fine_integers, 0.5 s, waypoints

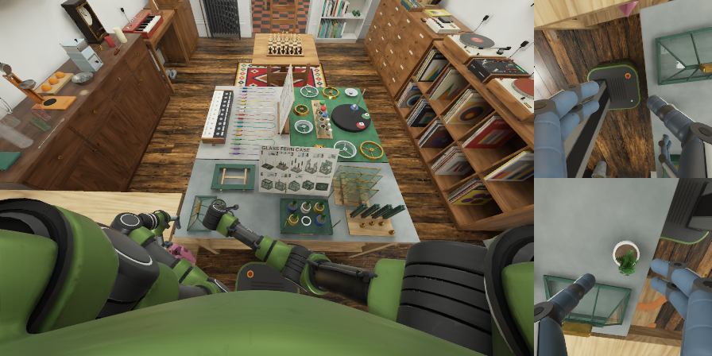R 364 228 128, 0 0 -100, -95 -31 0, 64, tips 0 -41 145, 12 40 147, -12 39 146. L 255 411 215, -14 -6 -99, 96 -26 -12, 55, tips 0 37 145, 12 -36 146, -12 -35 146. Base. Camera 99 6 986, 51 3 -86, 5 -100 0
36422,22757,12810,-25428,18411,-5,6352,0,-4107,14498,1151,3973,14667,-1151,3938,14633,25494,41130,21462,-24552,-18910,2290,5511,0,3669,14511,1151,-3561,14642,-1152,-3542,14619,0,0,0

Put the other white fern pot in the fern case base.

35987,22642,4413,-25426,18406,-3,6365,0,-4130,14499,1151,3970,14671,-1151,3938,14630,25497,41115,21473,-24549,-18908,2282,5533,0,3692,14513,1152,-3550,14648,-1151,-3574,14623,3,10,1
